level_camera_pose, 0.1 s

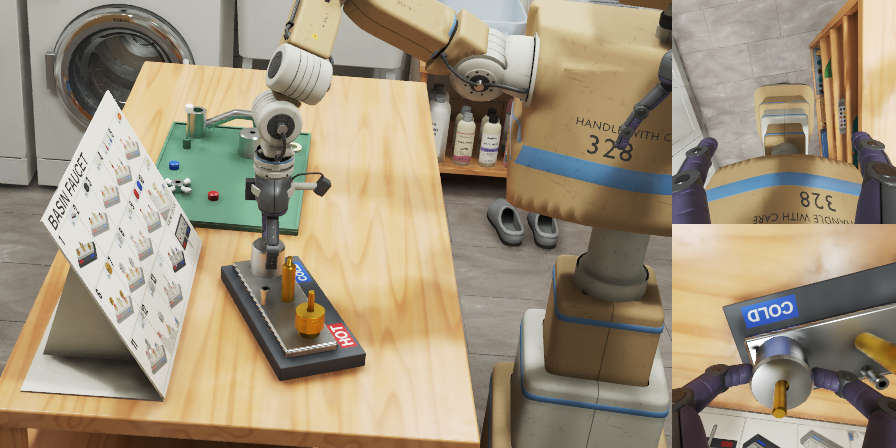R -37 888 1483, 0 100 0, 11 0 -99, 47, tips 0 -34 132, 0 29 131. L 521 623 1412, 0 100 0, -99 0 13, 126, tips 0 75 146, 0 -74 147. Base. Camera 1810, 4 48 87, 100 -8 0
R491722621500600500511500401047t500500500i500500500 L630656603500600500401500513126t500500500i500500500 B500500500

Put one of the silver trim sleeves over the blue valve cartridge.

R491722621500600500513500401033t500499501
